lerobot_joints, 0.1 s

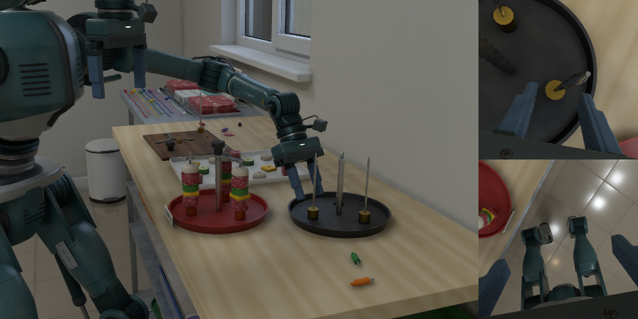R joints 116 29 -85 110 -62 98 -95, 346 -69 333, 0 0 -100, 0 -100 0, 110. L joints 68 46 -77 80 -106 55 1, 615 242 67, 43 -25 -87, -52 -85 -1, 44. Torso joints 386. Base. Camera 967 -852 499, -42 86 -30, 90 44 0
{"right_j1.pos": 116.4, "right_j2.pos": 29.0, "right_j3.pos": -84.5, "right_j4.pos": 110.3, "right_j5.pos": -61.6, "right_j6.pos": 98.4, "right_j7.pos": -95.4, "right_grip.pos": 100, "left_j1.pos": 68.2, "left_j2.pos": 46.0, "left_j3.pos": -76.9, "left_j4.pos": 79.7, "left_j5.pos": -105.6, "left_j6.pos": 55.0, "left_j7.pos": 1.5, "left_grip.pos": 40, "t1.pos": 386.3, "forward.pos": 0.0, "left.pos": 0.0, "turn_left.pos": 0.0}

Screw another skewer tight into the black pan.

{"right_j1.pos": 116.4, "right_j2.pos": 29.0, "right_j3.pos": -84.5, "right_j4.pos": 110.3, "right_j5.pos": -61.6, "right_j6.pos": 98.4, "right_j7.pos": -95.3, "right_grip.pos": 100, "left_j1.pos": 62.6, "left_j2.pos": 47.8, "left_j3.pos": -76.2, "left_j4.pos": 82.3, "left_j5.pos": -112.9, "left_j6.pos": 42.9, "left_j7.pos": 9.1, "left_grip.pos": 40, "t1.pos": 386.4, "forward.pos": 0.0, "left.pos": 0.0, "turn_left.pos": 0.0}
